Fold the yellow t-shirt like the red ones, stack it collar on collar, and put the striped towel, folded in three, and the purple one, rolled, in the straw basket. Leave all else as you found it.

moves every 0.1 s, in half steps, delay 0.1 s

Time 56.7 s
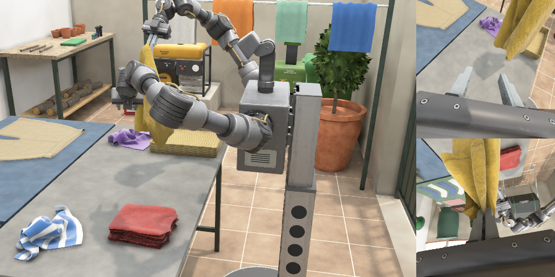C522 R438584711473568432595511472003e513569782 L424629658482565574598506518050e475595554

L511498480518506499503
L512502476527508501500
L514502475533508500500
L514504475533508500497
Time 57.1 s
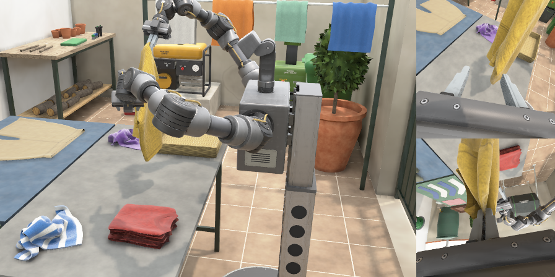C522 R438584711473568432595511472003e513569782 L426629653485553583599503515054e478605545

L514504477533508500503
L515506483533508502500
L516508485535508502500
L514512485535510500500
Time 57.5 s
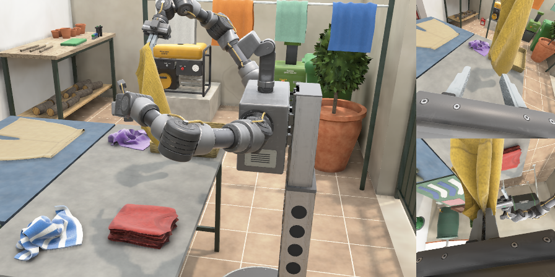C522 R438584711473568432595511472003e513569782 L429630649490532594599501510056e482618536

L512516488531510501503
L510518490529506501500
L509514496522506500500
L506510499516504499500
